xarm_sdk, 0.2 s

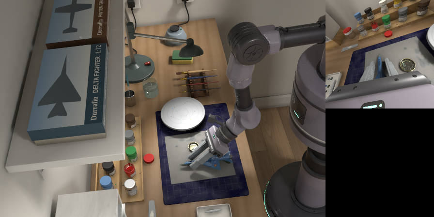R 551 100 28, 76 16 -63, 8 -98 -16, 36. Camera 599 1005 1277, 3 -69 -72, -99 7 -10
arm.set_servo_cartesian([551.3, 99.7, 27.5, -166.1, -49.3, -5.9])
arm.set_gripper_position(278)

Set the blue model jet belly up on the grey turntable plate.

arm.set_servo_cartesian([551.4, 99.7, 27.8, -166.1, -49.3, -6.0])
arm.set_gripper_position(92)
